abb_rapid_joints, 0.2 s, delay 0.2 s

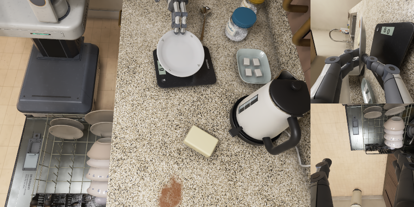R joints -18 111 244 0 -111 -72, 640 21 977, 0 0 -100, 0 100 0, 126, tips 0 -75 146, 12 74 147, -12 74 147. L joints 90 103 91 73 -89 -71, 285 690 1029, 96 9 -28, -27 -12 -96, 0, tips 0 6 144, 12 -8 147, -12 -8 146. Torso joints 474. Camera 837 566 1660, -40 7 -91, -1 100 7
T_ROB_R: MoveAbsJ [-17.9,111.1,244.4,0.0,-111.1,-72.1], vmax, fine, tool0;
T_ROB_R: g_MoveTo 126.1;
T_ROB_R: Set_thumb [0.0,-74.9,145.6];
T_ROB_R: Set_index [11.5,73.6,146.7];
T_ROB_R: Set_middle [-11.5,73.6,146.7];
T_ROB_L: MoveAbsJ [89.9,103.0,90.8,73.0,-88.6,-70.6], vmax, fine, tool0;
T_ROB_L: g_MoveTo 0.0;
T_ROB_L: Set_thumb [0.0,5.7,143.8];
T_ROB_L: Set_index [11.5,-8.0,146.6];
T_ROB_L: Set_middle [-11.5,-7.7,146.3];
Set_torso [473.9];

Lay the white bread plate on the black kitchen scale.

T_ROB_L: MoveAbsJ [91.1,100.6,109.2,68.4,-86.7,-77.1], vmax, fine, tool0;
T_ROB_L: Set_thumb [0.0,-19.8,128.4];
T_ROB_L: Set_index [11.5,20.0,129.6];
T_ROB_L: Set_middle [-11.5,17.6,131.9];
